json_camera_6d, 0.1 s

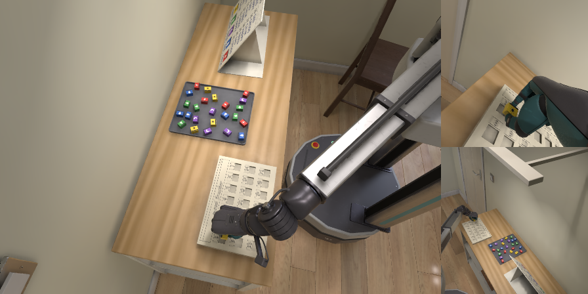R 12 248 778, -1 48 88, -97 -20 10, 0, tips 15 32 121, 16 61 122, 7 32 70, -8 29 65, -17 31 57. Base. Camera 855, 1 -49 -87
{"arm": {"position": [0.012, 0.248, 0.778], "rotation": [-0.225, 0.852, -0.473, -0.974, -0.203, 0.098], "gripper": 0.000, "thumb": [0.015, 0.032, 0.121], "index": [0.016, 0.061, 0.122], "middle": [0.007, 0.032, 0.070], "ring": [-0.008, 0.029, 0.065], "little": [-0.017, 0.031, 0.057]}, "base": [0.000, 0.000, 0.000]}

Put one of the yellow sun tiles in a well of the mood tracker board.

{"arm": {"position": [0.012, 0.253, 0.781], "rotation": [-0.215, 0.853, -0.476, -0.977, -0.193, 0.095], "gripper": 0.000, "thumb": [0.017, 0.045, 0.117], "index": [0.018, 0.048, 0.118], "middle": [0.007, 0.032, 0.069], "ring": [-0.008, 0.029, 0.064], "little": [-0.016, 0.031, 0.058]}, "base": [0.000, 0.000, 0.000]}
